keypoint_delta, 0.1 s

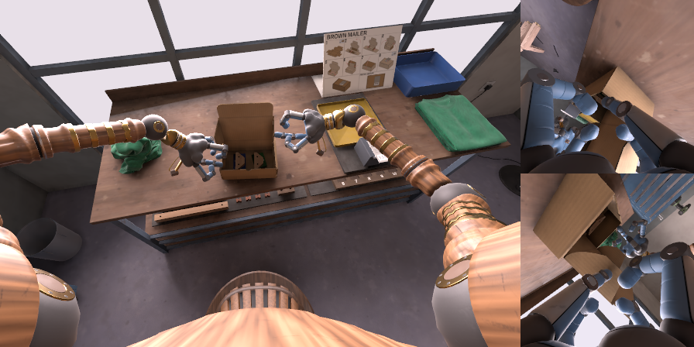R 71 687 598, -95 31 -3, -31 -95 -1, 15, tips 0 0 179, 35 0 132, 0 34 132, -34 0 132. L -166 769 510, 62 79 2, -79 62 -2, 13, tips 0 -2 178, 34 0 132, 0 -34 132, -34 0 132. Base. Head -2 59. Camera 862, 0 86 52, 100 0 0

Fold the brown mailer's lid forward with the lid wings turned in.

R501500501499496501502505501t500501500i500500500m500500500r500500500 L501506500479516499517487501t500523510i500500500m500500500r500500500 B500500500
